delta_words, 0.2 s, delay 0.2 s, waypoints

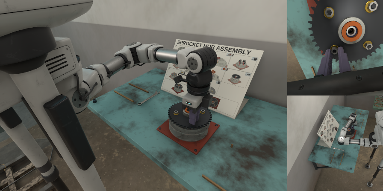R 149 397 425, 0 100 1, 65 -1 76, 15. Base. Camera 500, -5 55 83, 100 9 0

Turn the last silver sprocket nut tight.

R right 0 ccw 7 open 7 B500500500
